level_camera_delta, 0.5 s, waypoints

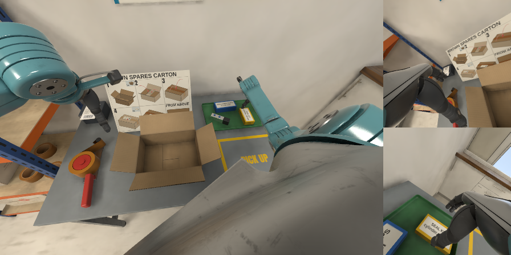R 335 553 573, -6 97 22, 99 3 14, 78, tips 15 0 124, 21 93 125, 4 93 125. L -257 290 267, 0 100 0, 60 0 -80, 96, tips 15 12 123, 21 -106 124, 4 -106 125. Base. Head -37 53. Camera 646, 0 79 61, 100 0 0

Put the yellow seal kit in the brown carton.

R493570497500500500499t500500500i500500501m500500500 L500500500 B500500500
